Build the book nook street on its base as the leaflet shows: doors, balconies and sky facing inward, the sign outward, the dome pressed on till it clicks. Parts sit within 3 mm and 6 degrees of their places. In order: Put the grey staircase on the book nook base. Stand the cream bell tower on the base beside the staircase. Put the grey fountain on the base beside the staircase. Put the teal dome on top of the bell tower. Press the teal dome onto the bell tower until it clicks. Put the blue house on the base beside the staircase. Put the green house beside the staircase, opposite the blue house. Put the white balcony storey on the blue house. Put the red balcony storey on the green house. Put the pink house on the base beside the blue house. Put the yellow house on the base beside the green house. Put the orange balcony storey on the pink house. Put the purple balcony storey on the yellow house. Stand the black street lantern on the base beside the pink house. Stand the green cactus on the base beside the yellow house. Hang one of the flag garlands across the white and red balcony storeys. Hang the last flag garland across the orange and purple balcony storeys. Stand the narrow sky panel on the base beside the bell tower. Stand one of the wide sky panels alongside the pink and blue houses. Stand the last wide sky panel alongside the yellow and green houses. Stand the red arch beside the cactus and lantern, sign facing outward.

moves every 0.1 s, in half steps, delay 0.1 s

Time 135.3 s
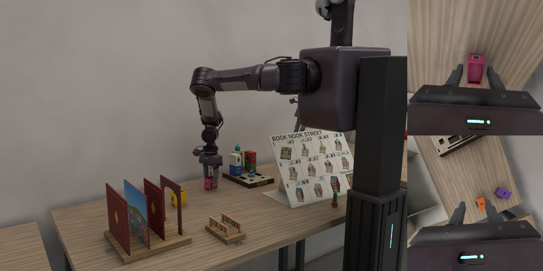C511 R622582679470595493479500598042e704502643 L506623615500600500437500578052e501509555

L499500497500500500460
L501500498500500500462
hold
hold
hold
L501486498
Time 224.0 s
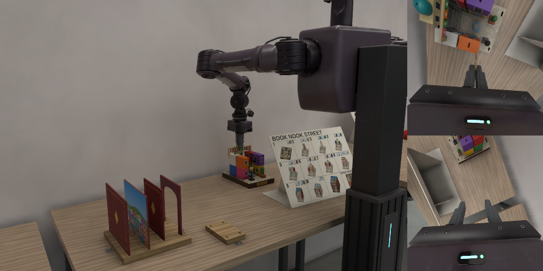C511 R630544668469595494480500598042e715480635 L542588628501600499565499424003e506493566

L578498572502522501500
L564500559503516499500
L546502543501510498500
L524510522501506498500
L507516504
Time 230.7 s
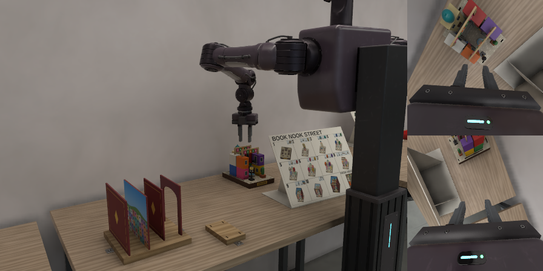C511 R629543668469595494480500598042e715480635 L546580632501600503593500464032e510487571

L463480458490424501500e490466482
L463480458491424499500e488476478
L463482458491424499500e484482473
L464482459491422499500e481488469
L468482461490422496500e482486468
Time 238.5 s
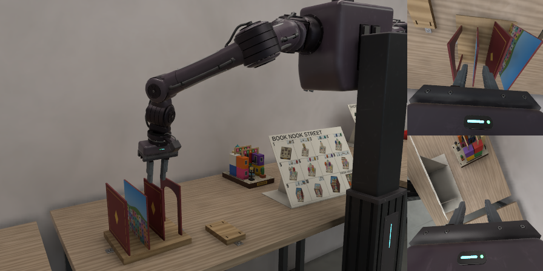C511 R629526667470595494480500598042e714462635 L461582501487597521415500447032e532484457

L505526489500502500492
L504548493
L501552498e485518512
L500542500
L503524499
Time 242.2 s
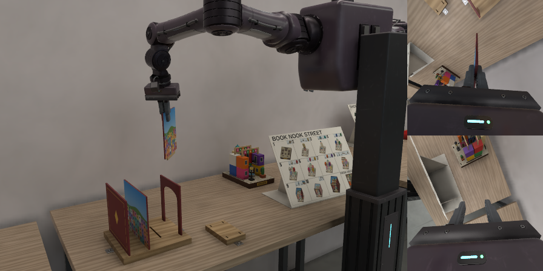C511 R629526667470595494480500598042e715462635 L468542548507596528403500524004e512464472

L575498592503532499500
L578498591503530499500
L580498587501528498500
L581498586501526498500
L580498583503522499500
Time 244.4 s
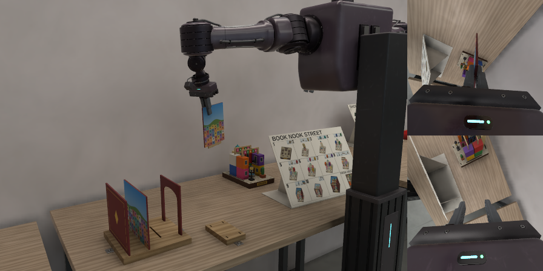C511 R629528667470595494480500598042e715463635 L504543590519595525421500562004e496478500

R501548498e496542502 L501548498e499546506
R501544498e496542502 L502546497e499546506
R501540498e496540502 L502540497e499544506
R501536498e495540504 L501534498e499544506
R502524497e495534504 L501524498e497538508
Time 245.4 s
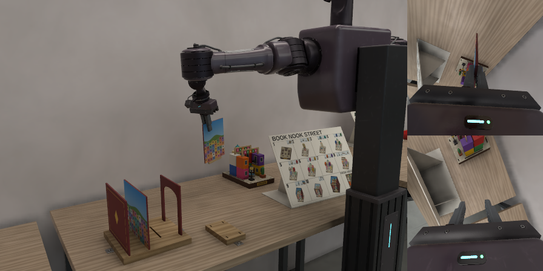C511 R629544667469595494480500598042e715480635 L504559591519595525421500562004e496494500

L501494498
L502482501
R501500498 L501470506500502500500
L502460520500504500500e489490533
Re496498502 L501454536e488472546
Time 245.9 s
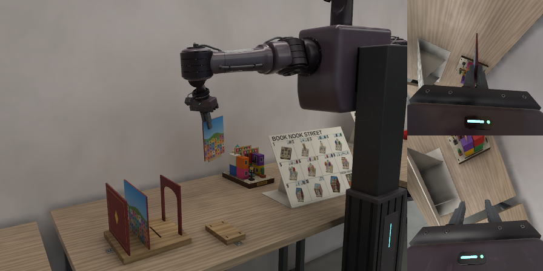C511 R629544667469595494480500598042e715480635 L504556591519595524422500562004e495494501

Re496496502 L500462564499504502500e485466573
R503500499 L499478592498508503500e488462603
L506490612496510502500e495452624
L511494618498512503500e509442628
L522498615498512503500e525436626
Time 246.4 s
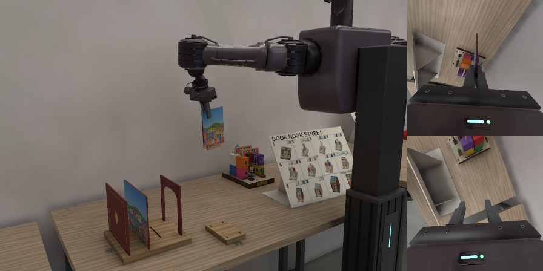C511 R629544668470595494480500598042e715480635 L504548612520596521426501567004e492484524

L533498613500512504500e539442626
L544496607500512504500e550460623
L553498604498512503500
L563500599498512503500
L569502590499512502500
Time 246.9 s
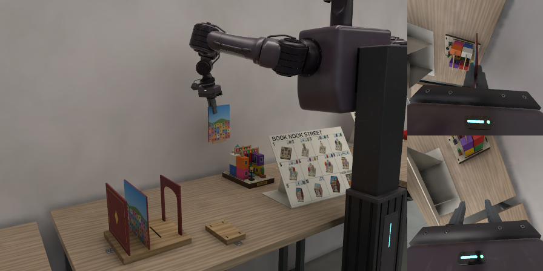C511 R630544668469595494480500598042e715480635 L513548643519597516434501575004e504471557

L567510575501512503500
L558522558501510503500
L546546540499510502500
L533576530499510502500
L522600521501508503500
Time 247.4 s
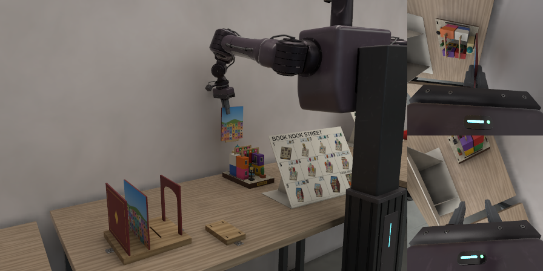C511 R630544668469595494480500598042e715480635 L531556664518598511443501582004e524478582

L514612511501508503500
L508604503499506502500
L504586498499506502500
L501560494
L500536493
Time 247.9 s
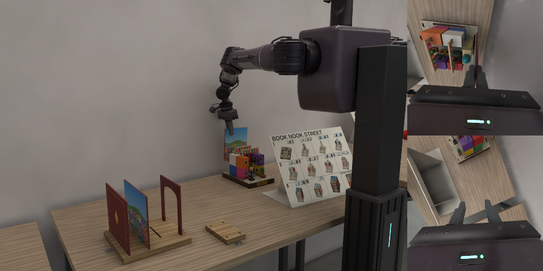C511 R629544668469595494480500598042e715480635 L534581668517598509449501586004e531491588

L500518493
hold
hold
hold
hold
hold
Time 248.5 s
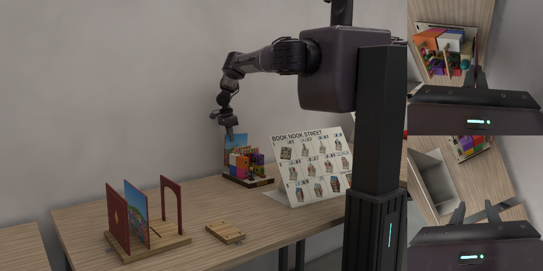C511 R630544668469595494480500598042e715480635 L534587667516598509449500586004e533494589

L498496492
L497496489
hold
hold
hold
L503498492
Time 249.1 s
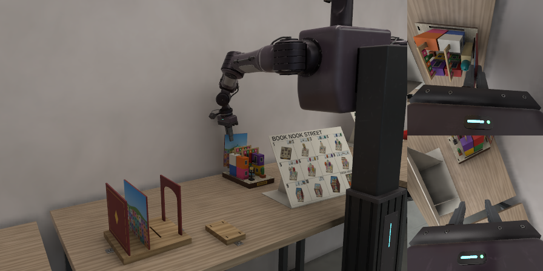C511 R629544668469595494480500598042e715480635 L533586667516598509449500586004e532494588

L502498485
L501498479
L499506483
L499512490503500499500
L500510496
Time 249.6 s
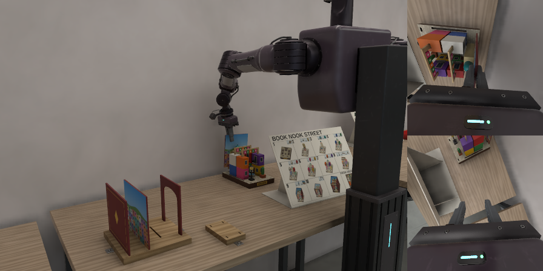C511 R630544668469595494480500598042e715480635 L534587665516598509449500586004e528493586

hold
hold
hold
hold
hold
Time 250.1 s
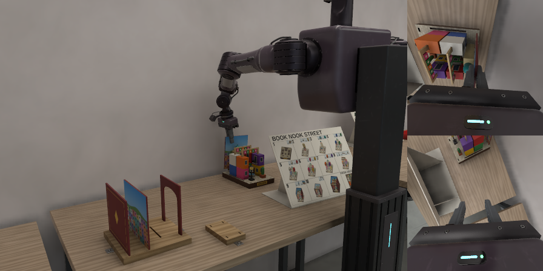C511 R630544668469595494480500598042e715480635 L534589665516598510449500586004e528494586

hold
L499498497
hold
hold
hold
L498496492
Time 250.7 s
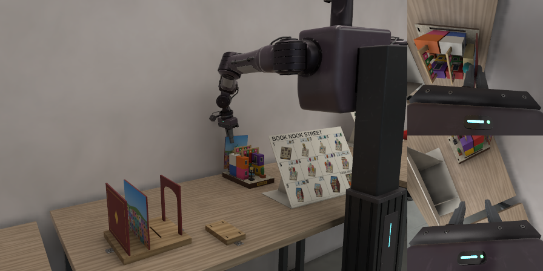C511 R630544668469595494480500598042e715480635 L534589665516598510449500586004e528494586

L496496491500498500500
L498504492
L501510494500500500500
L506508499
L507506500
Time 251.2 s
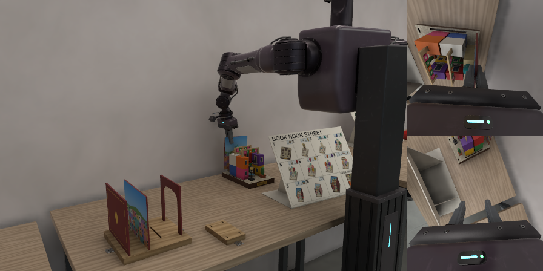C511 R629544668469595494480500598042e715480635 L533589664516598510448500586004e527495586

L500512496503500495500
L492516490505500492500
L490520489504500493500
L496522491
L500514493
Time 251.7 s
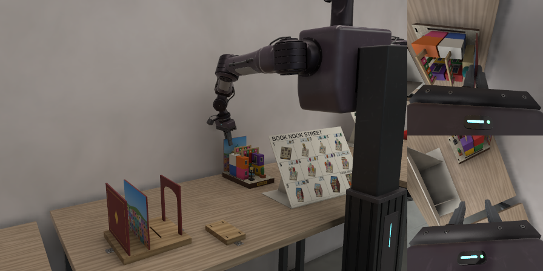C511 R629544668469595494480500598042e715480635 L532592664521597513448499586004e525497584

L500502493
hold
hold
L500502493500500500510
hold
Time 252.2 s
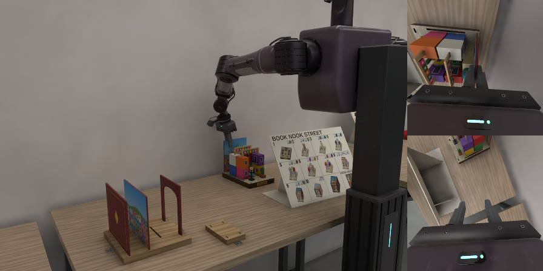C511 R630544668469595494480500598042e715480635 L532593664521597513448499586004e525498584

hold
L499502494498500499500
hold
hold
hold
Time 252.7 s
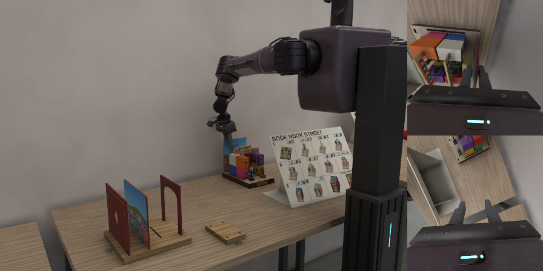C511 R630544668469595494480500598042e715480635 L532594664521597513448500586014e525498584

L501488494
L501476494
L499464494
L497456493500500500518
L494454487
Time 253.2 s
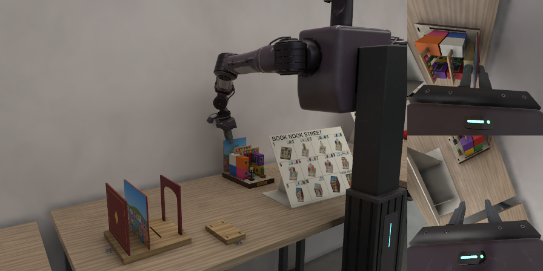C511 R630544668469595494480500598042e715480635 L532588664521597513448500586014e524495583

L489456476500504500500
L471466451499508502500e462470470
L453480424498512503500e448468451
L442488405497516505500
L437492397497520505500
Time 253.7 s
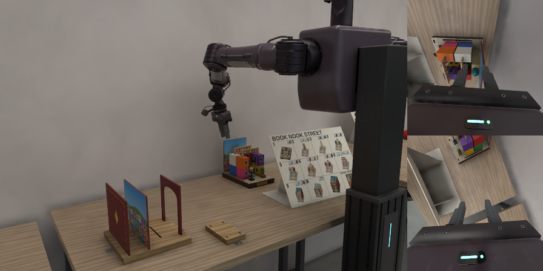C511 R630544668469595494480500598042e715480635 L525579652519598511455499589032e513487574

L437496397497522505500
L437498397496524507500
L436500399497526508500
L436500399497528508500
L438500400497530508500e478480437
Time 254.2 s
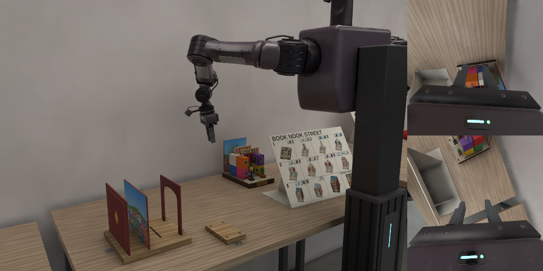C511 R630544668469595494480500598042e715480635 L505579621514599504479499598032e498481549

L438498400497530508500
L438498400498530511500e482498427
L437500401500530512500e485506422
L437500401501530510500
L437498404501532510500
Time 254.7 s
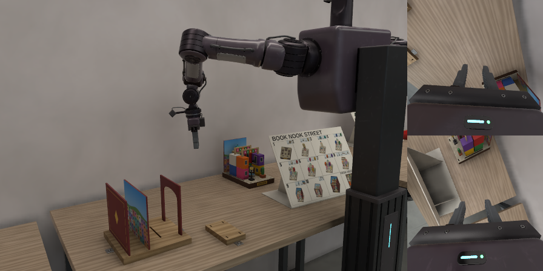C511 R629544668469595494480500598042e715480635 L488579594505600501508499600032e493479526

L437498404500532512500
L437500404500532512500e504522415
L439500405501534510500e509526414
L438500403504534509500e517528412
L439498405504532509500e522532412
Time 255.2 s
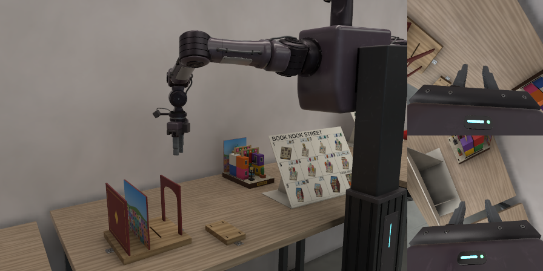C511 R629544668469595494480500598042e715480635 L472579571497600501536500593032e494483506

L439498405504530509500
L439498405504530509500
L439498405505532510500
L439498405506530509500
L439498405505528508500
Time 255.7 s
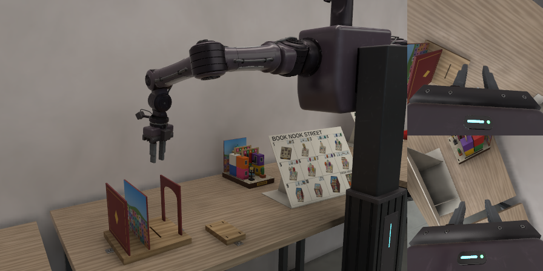C511 R629544667469595494480500598042e715480635 L454579545490599508561499579032e503492483

L439498405505528508500
L439498405506526506500
L437498404506524506500
L440498404504522505500
L444496408504520505500
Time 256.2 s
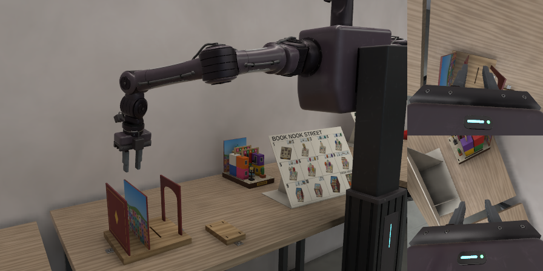C511 R629544667470595494480500598042e715480635 L437579518488598517578499562032e510495474

L449496419504516505500
L463498439502510504500
L476502459501506503500
L488508481499504502500
L500512493
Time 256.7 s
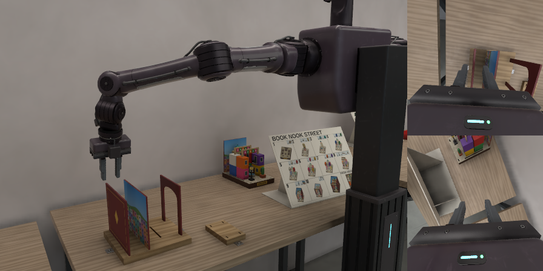C511 R629544667470595494480500598042e715480635 L426579501488597521585500553032e506493478

L504508498
hold
hold
hold
hold
hold
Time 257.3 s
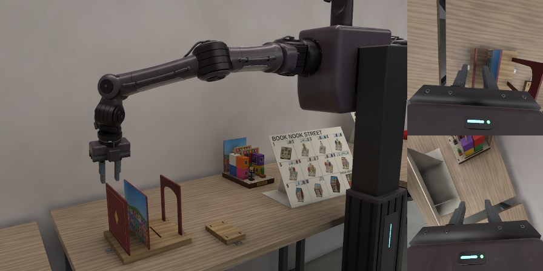C511 R629544667470595494480500598042e715480635 L426581501488597520585500553032e506493479

L503496502
L506496506
hold
L504498500
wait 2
L500522500500500500492
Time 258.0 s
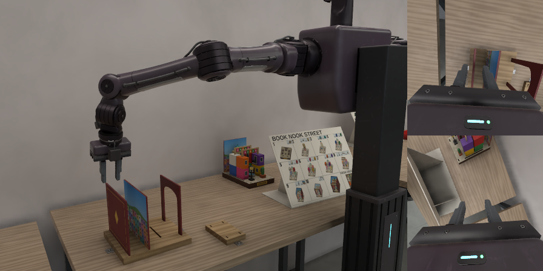C511 R629544667470595494480500598042e715480635 L426581502488597520585500553032e506493479

L499544502
L499546502
L499540502
L500532500
L502524501
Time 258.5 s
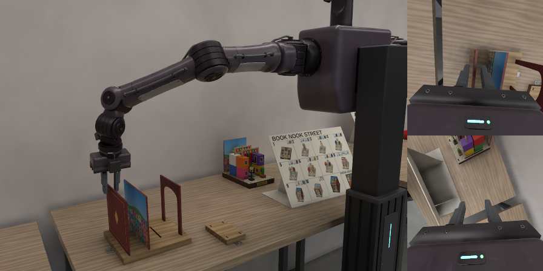C511 R629544667470595494480500598042e715480635 L425591502488597520585500553024e503493483

L503512499
hold
L503496499
L502496501502500501476
hold
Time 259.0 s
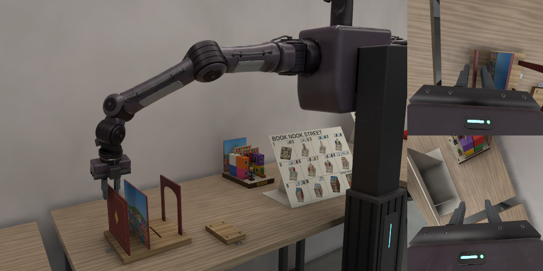C511 R629544667470595494480500598042e715480635 L425595502488597520585500553024e502493484

hold
hold
hold
hold
hold
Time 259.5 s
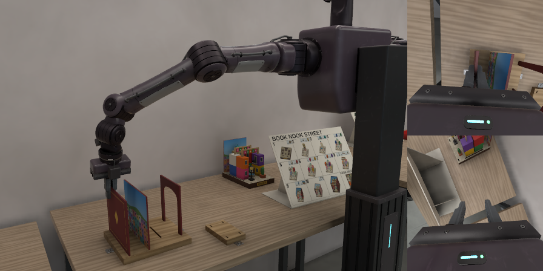C511 R629544667470595494480500598042e715480635 L425595502488597521585500553005e502493484

hold
L504484500
L504470500
L506450499
L504434498
L503424499
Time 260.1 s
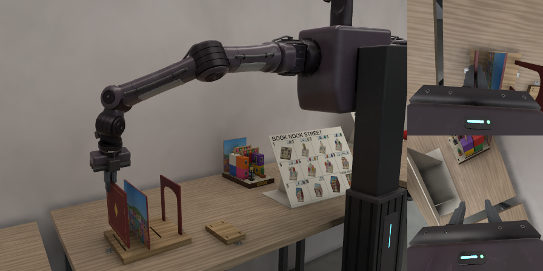C511 R629544667470595494480500598042e715480635 L425587502487597521585500553005e504493482

L504424500
L504442500
L503464499
L503482499
hold
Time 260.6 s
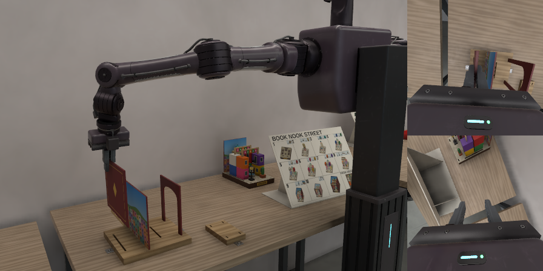C511 R629544667470595494480500598042e715480635 L425572502487597521585500553005e506492478

L503496499
L503496499499500502500
hold
hold
R503498499
R503490499e496488502 L503488499e497486505
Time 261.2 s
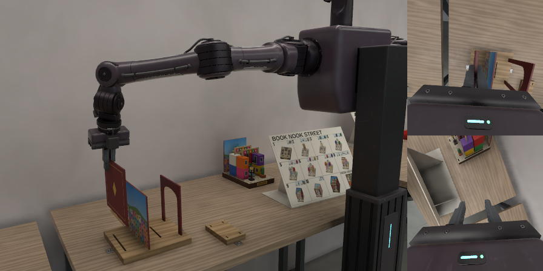C511 R629544667470595494480500598042e715480635 L425572502487597520585500553005e506492478

R503474499e496472502 L503472499e497468505
R504458498e496460502 L504456500e497458505
R506450499e496454502 L504446500e497454505
R506446499e496450502 L504444498e497452505
R503448499e496450502 L504448498e497454505
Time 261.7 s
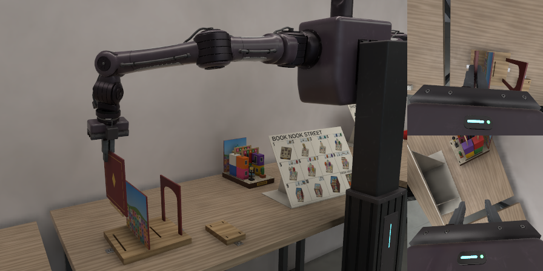C511 R629536667470595494480500598042e715472635 L425564503487597521585500553005e506484478

R503458499e496454502 L503456499e497456505
R503474499e496462502 L503470499e497460505
hold
hold
hold
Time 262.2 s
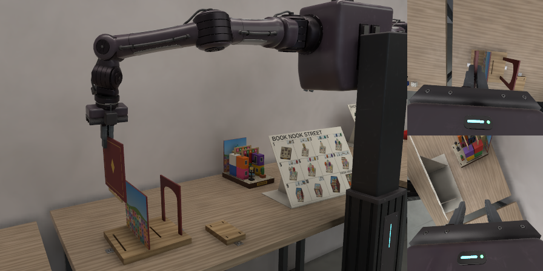C511 R629526667470595494480500598042e715462635 L425555502487597520585500553005e506474478

hold
hold
L508484503
L513468510
L528456534
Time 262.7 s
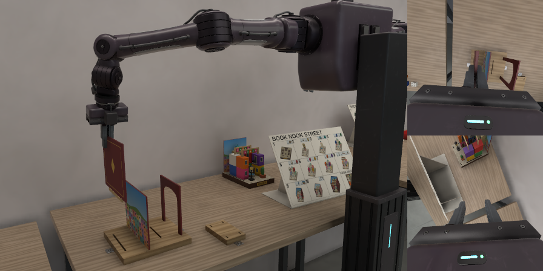C511 R629527667470595494480500598042e715462635 L425554503487597520585500553005e507474478

L547454557
L562462579e519488474
Re496496502 L571472594e516474482
L577486600e510470492
L579492601e502482497
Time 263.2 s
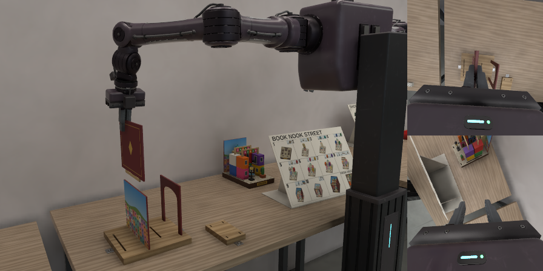C511 R629527667470595494480500598042e715462635 L438544520486597520585501553005e512471471

L577496603503502499500
L576498601
L577498600
L577496600
L577496600
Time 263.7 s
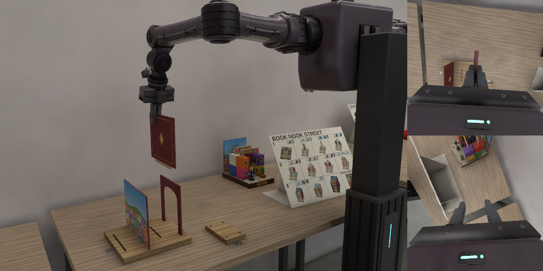C511 R629527667470595494480500598042e715462635 L458544548487597521585500552005e510469473

L577498600
L577498600502500501500
L577498600
L577498600503502499500
L575498599e461508596
